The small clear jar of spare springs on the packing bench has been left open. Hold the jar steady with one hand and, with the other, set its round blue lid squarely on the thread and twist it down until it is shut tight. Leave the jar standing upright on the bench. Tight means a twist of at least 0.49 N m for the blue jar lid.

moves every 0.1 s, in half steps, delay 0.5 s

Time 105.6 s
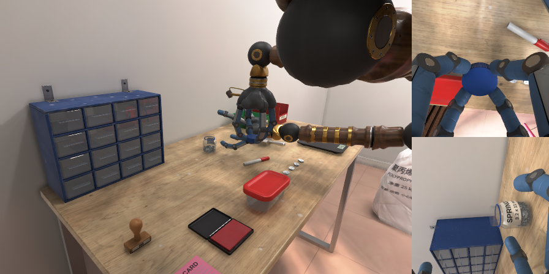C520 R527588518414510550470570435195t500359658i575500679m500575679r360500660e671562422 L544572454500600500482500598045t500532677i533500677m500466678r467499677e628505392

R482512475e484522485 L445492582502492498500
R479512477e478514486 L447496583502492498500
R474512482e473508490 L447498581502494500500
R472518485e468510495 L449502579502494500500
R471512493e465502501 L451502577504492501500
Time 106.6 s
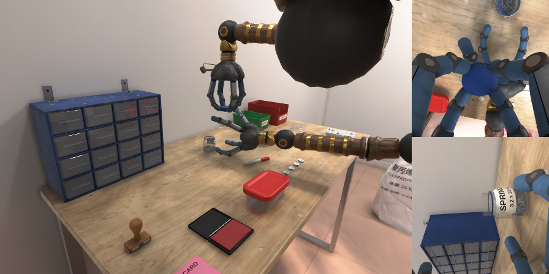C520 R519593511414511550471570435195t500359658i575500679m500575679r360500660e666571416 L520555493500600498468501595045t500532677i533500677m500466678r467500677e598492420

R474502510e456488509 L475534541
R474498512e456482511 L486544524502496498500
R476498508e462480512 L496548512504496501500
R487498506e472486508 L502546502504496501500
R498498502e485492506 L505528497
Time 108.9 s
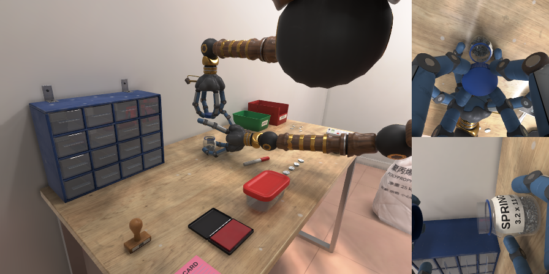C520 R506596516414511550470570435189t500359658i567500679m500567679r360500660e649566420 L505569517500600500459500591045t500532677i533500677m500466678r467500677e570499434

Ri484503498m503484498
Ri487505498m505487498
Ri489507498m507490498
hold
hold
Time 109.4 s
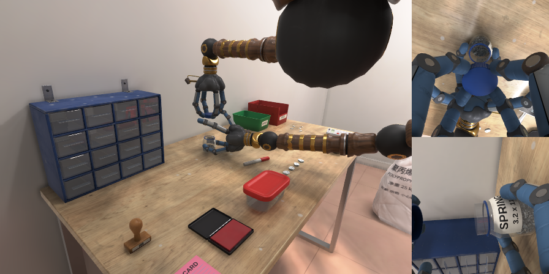C520 R506596516414511550471570435174t500359658i553498682m498553682r360500660e649566420 L505569517500600500459500591045t500532677i533500677m500466678r467500677e570499434

R500500498 L503510496
R500504498 L503526496
R503506496 L503540496
R503508496 L500546498
R502506498 L500548498e483524505
R500504498 L503548496
R503502496 L503540496
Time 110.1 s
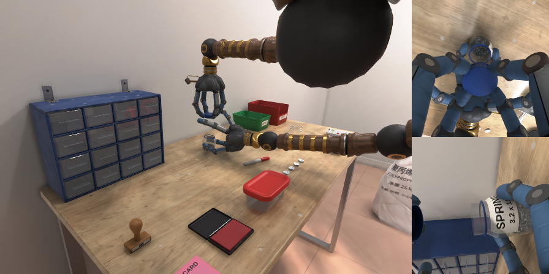C520 R506597516414511550470570435171t500359658i550495682m495549682r360500660e648566420 L505570517500600500459500591045t500532677i533500677m500466678r467500677e570500434

L505530497
L502514498
L500504498
hold
hold
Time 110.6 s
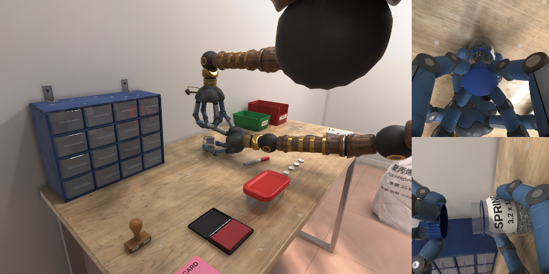C520 R506599517414510550470570435171t500359658i550495682m495549682r360500660e648567419 L505582517500600500459500591045t500532677i533500677m500466678r467500677e569506434

L502498498
L500502498
L498506498
L498510498
L500514498
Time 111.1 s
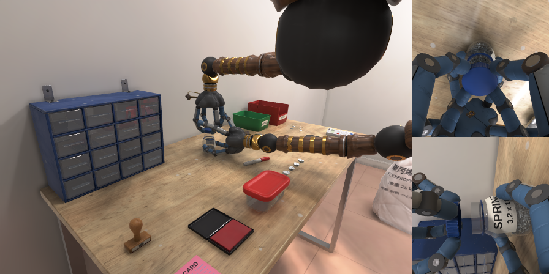C520 R506599516414510550470570435170t500359658i549495682m495549682r360500660e648567419 L505587517500600500459500591045t500532677i533500677m500466678r467500677e569509434

L500516498
L500516498m503549464r546502468
L500516498
L501516496
L501512496
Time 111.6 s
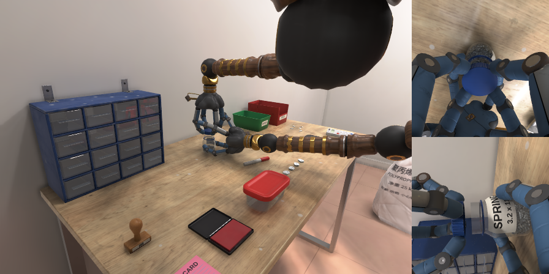C520 R506599516414510550470570435170t500359658i549495682m495549682r360500660e648567419 L505590517500600500459500591045t500532677i533500677m500466678r467500677e569510434

hold
hold
L500506498498540500500e483500503
L500506498498578500500
R500500498 L500506498500592500500
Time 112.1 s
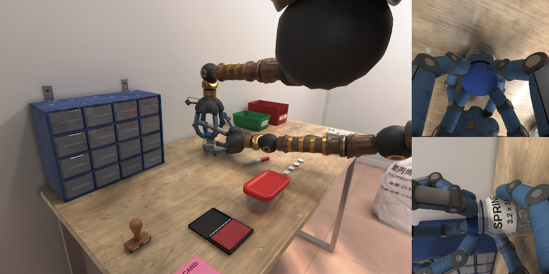C520 R506599516414510550470570435170t500359658i549495682m495549682r360500660e648567419 L505594517500600500459500591045t500532677i533500677m500467678r467500677e568513434

L501506496500594500500e492512499
L501506496500596500500
L500506498500596500500e490510500
L500506498500594500500
L501506496500594500500
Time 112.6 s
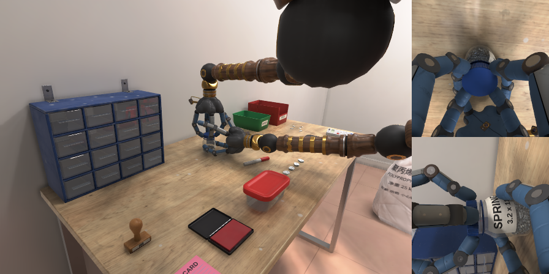C520 R506599516414510550470570435170t500359658i549495682m495549682r360500660e647567419 L505594517500600500494500600045t500531677i533500677m500466677r467500677e567512434

L498506498500596500500e488512500
L498506498502596500500e488534496
L498506498502594500500
L500506498500594500500
L500506498500594500500
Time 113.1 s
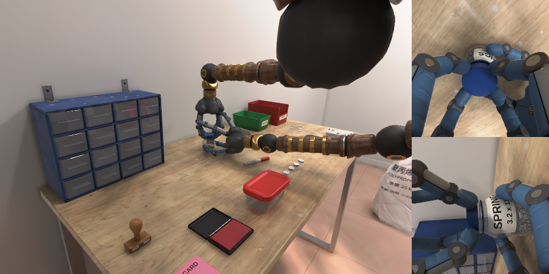C520 R506599516414510550470570435170t500359658i549495682m494549682r360500660e647567419 L505594517500600500574500568045t500532677i533500677m500466677r467500677e567514433

L498506498500596500500
L500506498500596500500
L500506498502596500500
L500506498502598500500e488514502
L500506498500598500500
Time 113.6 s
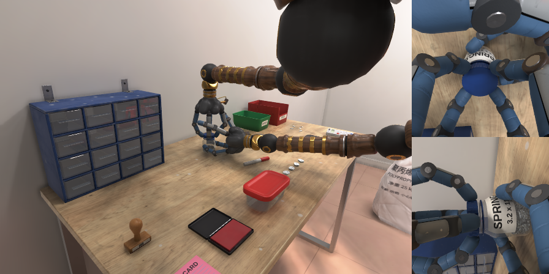C520 R506599516414510551470570435170t500359658i549494682m494549682r360500660e647567419 L505594517500600500599500485045t500532677i533500677m499467677r467500677e567520432

L500506500500598500500
L500506498500600500500e486514500
L500506498500600500500
L502506498500584498500
L502504498500546498500
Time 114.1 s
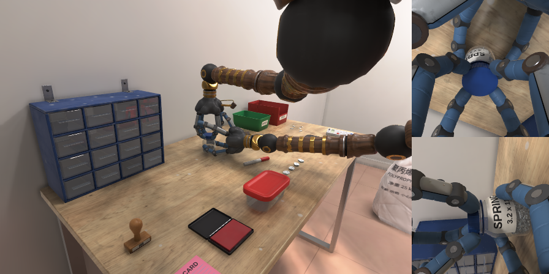C520 R506599516414510551470570435170t500359658i549495682m494549682r360500660e647567419 L505594517500600500550500413045t500532677i533500677m500467677r467500677e566524432

hold
hold
L502504498500542500500
L502506498500580500500
L502506498500566500500
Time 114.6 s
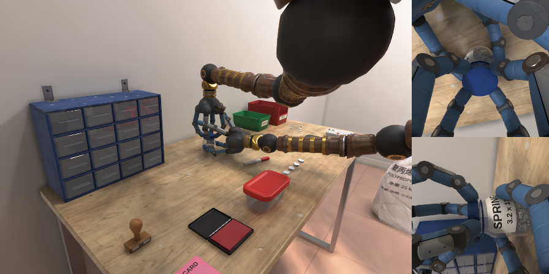C520 R506599516414510551470570435170t500359658i549494682m494548682r360500660e647567419 L505595517500600500470500405045t500532677i533500677m500467677r467500677e564528431

L500504498500528498500t500466478i453499467m504549464r546501469
hold
hold
L502504498500542500500e482520497
L502506498500582500500
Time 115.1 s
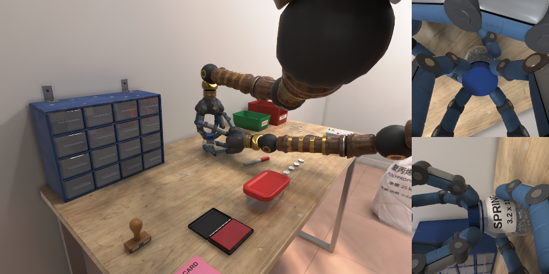C520 R506599516414510551470570435170t500359658i549494682m494548682r360500660e647567419 L505595517500600500437499422045t500532677i533500677m500467677r467500677e563530430

L502506498500566500500
L502506498500528498500i454502468m507549464
hold
Lr547498469
hold
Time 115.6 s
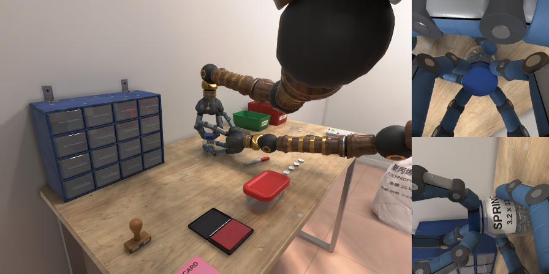C520 R506599517415510551470570435170t500359658i549494682m494549682r360500660e647567419 L505595517499600500419499441045t500532677i532499677m498467677r467501677e562533430

L507506497498516500500
L507506497498530500500
L505506497500526498500
L503506496500514498500
hold
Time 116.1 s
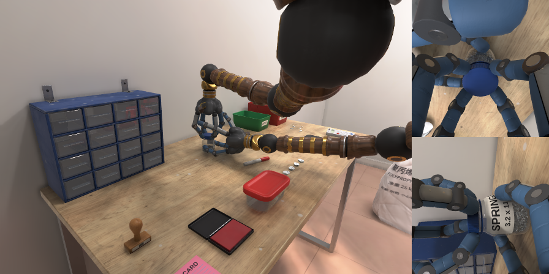C520 R506599516415511551470570435171t500359658i548494682m494549683r360500660e648568419 L504595517500600500409500458045t500532677i532499677m498467677r467501677e561535429

Li454502469m507549465
L505506497498504498500
L505506497498524500500e489496504
L505506497498550500500
L505506497498544500500
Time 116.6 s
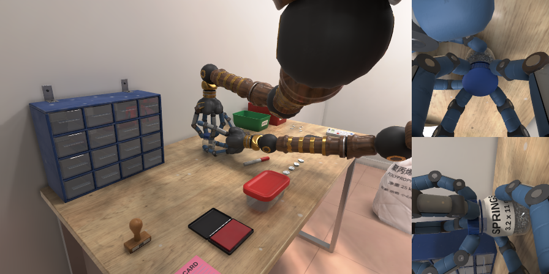C520 R506599516415511551470570435171t500359658i548495682m495549683r360500660e647568419 L504595517499600501404500472045t500532677i532499677m498467677r467501677e561537429

hold
hold
L503506496500520500500t499466478i455503468m508549465r547497469
L503506496500534500500
L503506496498526500500
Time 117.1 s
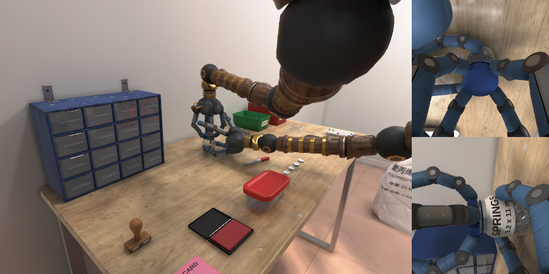C520 R506599517415511551470570435172t500359658i548495682m495550683r360500660e647568419 L504595517500600500400500492045t500532677i532499677m498467677r467501677e560537429

L505506497
hold
hold
R496498497 L505506495498520500500
L505506495498532500500
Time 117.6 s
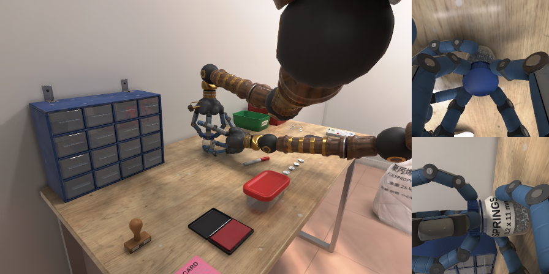C520 R506599516415511552470570436172t500359658i548495681m495550683r360500660e647568418 L504595517499600501400499508045t500532677i532500677m499467677r467501677e560538429

R496498497 L505506495498524500500
L507506495498512500500t499465478m508548466
hold
hold
L505506495498530500500e491498503
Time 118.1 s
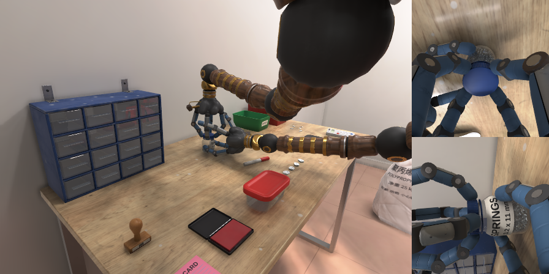C520 R507599516415511551470570435172t500359658i547495681m495550683r360500660e648568418 L504595518499600501402499517045t500533677i532500677m499468677r467501677e559539429

L503506496498554500500
L503506496498540500500
L503506496500516500500
L503506496500506500500
hold
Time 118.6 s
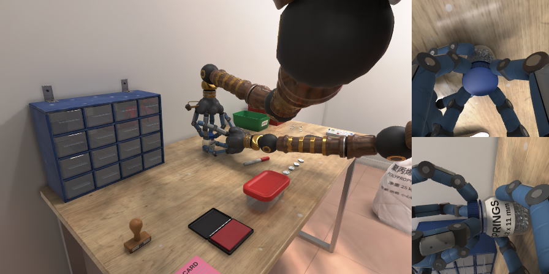C520 R506599516415511551470570435172t500359658i548495682m495550683r360500660e648568419 L504595517500600500404500526045t500532677i533502677m501467677r468500677e559539428

L503506496498508500500
L503506496498520502500
L503506496500530502500
L503506496500524500500
Lt499465478i454500469m506548466r545498470
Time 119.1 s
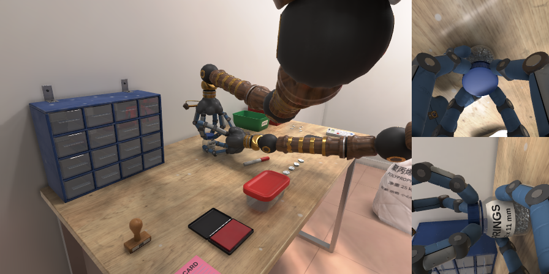C520 R506599517415511552470570436173t500359658i548495681m495551683r360500660e647568418 L504595517500600501411500546045t500532677i533501677m500467677r467500677e558540428

L503506494498506500500
hold
hold
L505506495500514500500
L505506497500522500500
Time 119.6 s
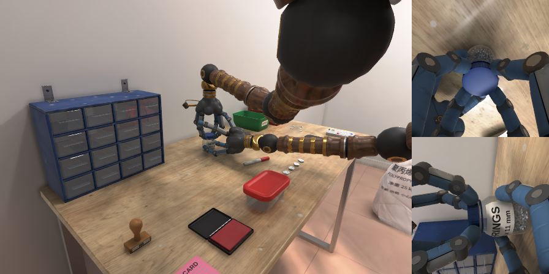C520 R507599516415511552470570435172t500359658i547495681m495551683r360500660e648568418 L504595518500600501419500558045t500533677i533501677m500467677r468500677e557541428

L505508497498516500500
hold
hold
L503506494
Lt499465477i453499468r545500470
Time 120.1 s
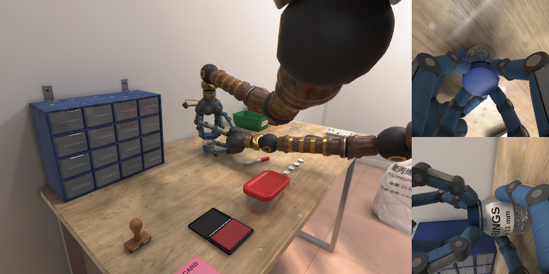C520 R507599516415511551470570435172t500359658i547495681m495550683r360500660e648568418 L504595518500600501422499563045t500533677i533501677m500467677r467501677e557541428

L503510494
L503514494
L503518496e496498501
L503520496498504500500
L505520497498516500500t500466479i453498467m499548467r547500467
L503520496500528500500
L501518496500530500500e462542486
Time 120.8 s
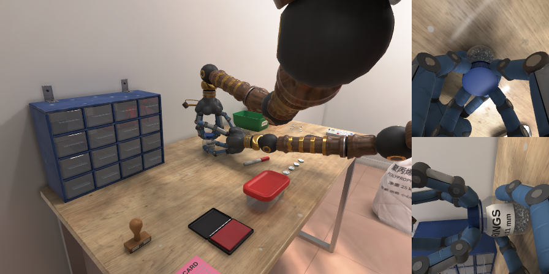C520 R506599516415511551470570435172t500359658i548495682m495550683r360500660e648567419 L504595518500600500425500566045t500532677i533502677m501467677r468500677e556542428

L503518496500528502500e434564480
L505520495498522500500e436552482
R497498495 L505520493498514498500e463526490
hold
hold
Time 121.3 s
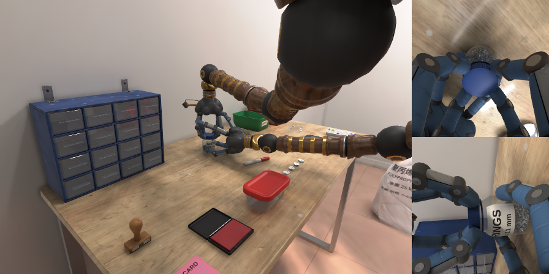C520 R506599516415511551470570435172t500359658i548495682m496550683r360500660e647567419 L504595518500600501431500573045t500532677i532499677m498467677r467501677e556541428

L505520495
Ri516500500m500517500
Ri517500501
Ri518500501m499518501
R502500500i514501499m500511499
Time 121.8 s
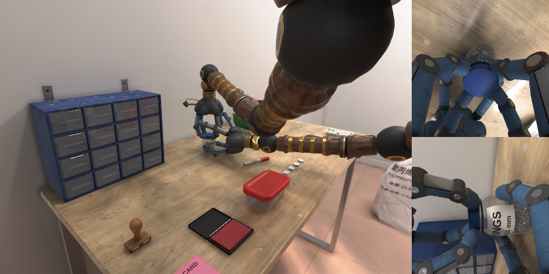C520 R506599517415511551470570436171t500359658i549495682m496550683r360500660e647568419 L504595518500600501442499582045t500532677i531498676m495467677r466503677e546551425

Ri505503498m502503498
Ri500504497m503500497
Ri497503498m503498497
Ri498502498
L503520494
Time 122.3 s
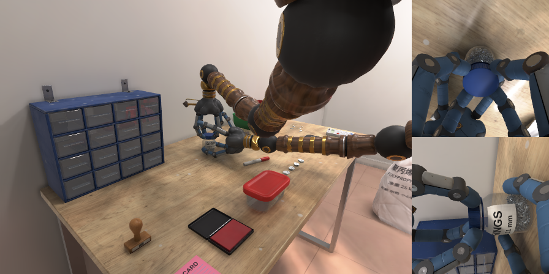C520 R506599516414510551470570435187t500359658i564495683m496565683r360500660e647567419 L504595518501600501443499582045t500532677i531499676m497467677r466502677e546551425

hold
hold
hold
hold
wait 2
R507496497 L503510494t500478489i470500484m502532483r532499483
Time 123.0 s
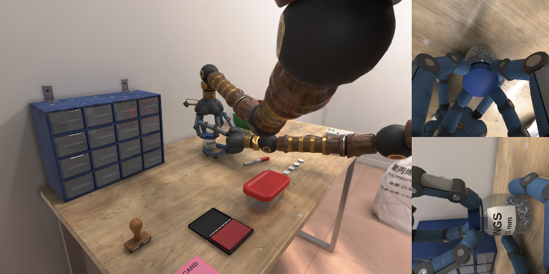C520 R506599516414510550470570435188t500359658i567499679m499567679r360500660e647567419 L505595518501600501443500582045t500532677i532500676m497467677r466501677e546551425

R513490492 L503500494t500496498i494500498m500506498r506500498
R523486485 L503498496t500501500i501500500m500499500r500500501
R530482478 L501496496t500501500m500499500r499500500
R536480477 Lt500501500i501500500m500499500r499500500
R538480478 Lt500501499i501500499m500499499r499500499
R538482478 Lt500508500i508500500m501492500r493499500
R538482480 L502496498t500513500i513500501m502486500r488499500
R537480482 L502486498t500510501i511500502m502489501r490499501
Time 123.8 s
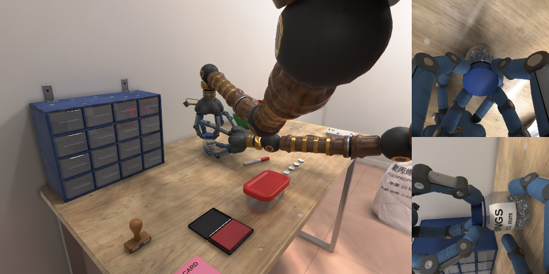C520 R509597515414511551470570435189t500359658i567499679m499567679r360500660e651568419 L505595518501600500443500582050t500535678i534500677m497465678r465502678e546551425

R537478484 L502472498
R537476484 L501454496504498501500m501499501
R535474485e535498497 L499442494510494502500
R534470489e533494499 L499436494518490503500
R532468491e534486505 L499436492522486503500
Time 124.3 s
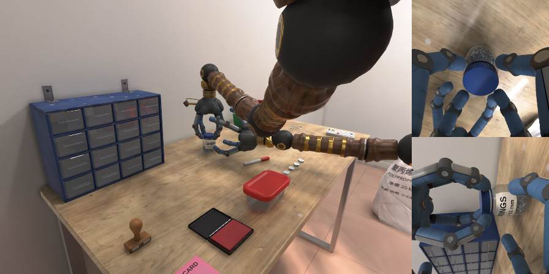C520 R519592509414511551470570435189t500359658i567499679m499567679r360500660e664572415 L505594518500600500443500582071t500545678i543500678m499455678r456501678e546551425

R530468492e531480509 L497438491526484502500
R525470494e529480511 L495438491528484500500
R519474497e521480511 L491438491528482500500
R512482498e512484512 L491440491528484500500
Re505488509 L489440490527484498500
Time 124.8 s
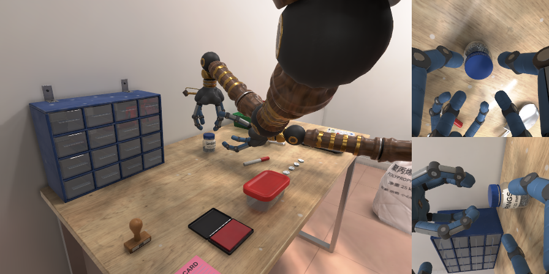C520 R529585506414511551470570435189t500359658i567499679m499567679r360500660e675573413 L504580517499600510439491579076t500548679i547500679m500452679r452501678e548551425

R502496498 L488444488523486497500
L487454490518490499500
L491468491514494498500
L497484493508496499500
hold
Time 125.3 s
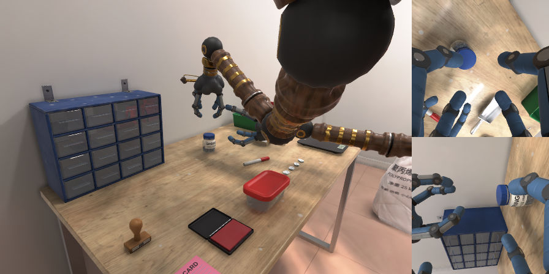C520 R534579506414511550470570435189t500359658i567499679m499567679r360500660e682570413 L502563516495593536428472563076t500548679i547500679m500452679r452501678e556555421

L500498498
L500498498
hold
hold
hold
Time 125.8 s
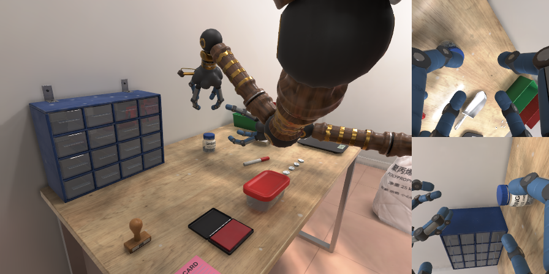C520 R534579506414511550471570435189t500359658i567499679m499567679r360500660e683569414 L500554515493588547423465553076t500548679i547500679m500452679r452501678e558557419

R501498496
hold
hold
hold
hold
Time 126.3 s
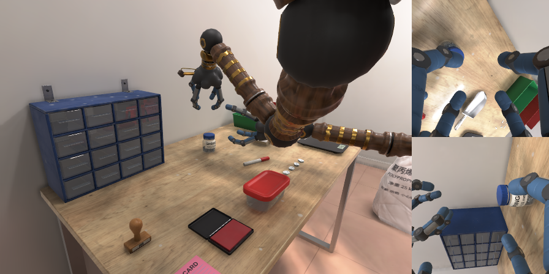C520 R534579506414511550471570435189t500359658i567499679m499567679r360500660e683569414 L500554515493588547423465553076t500548679i547500679m500452679r452501678e558557419

hold
hold
hold
hold
hold
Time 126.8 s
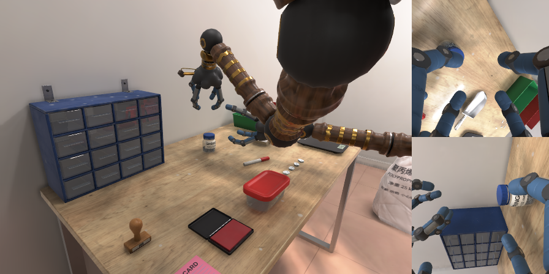C520 R534579505414511550471570435189t500359658i567499679m499567679r360500660e683570413 L500554515493588547423465553076t500548679i547500679m500452679r452501678e558557419

done
